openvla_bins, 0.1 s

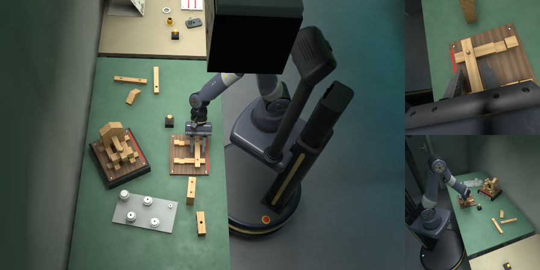R -22 62 1783, -5 93 37, -100 -2 -7, 39. Base. Camera 1620, 8 -51 -86

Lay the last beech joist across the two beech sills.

126 119 119 128 129 134 90 128 128 128
